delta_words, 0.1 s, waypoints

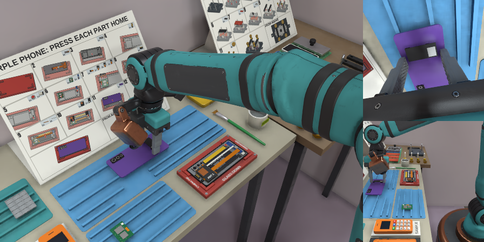R -86 682 655, -7 100 -6, 68 0 -73, 54. Camera 702, 0 68 73, 100 0 0

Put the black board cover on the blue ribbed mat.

R right 2 up 6 tipaway 0
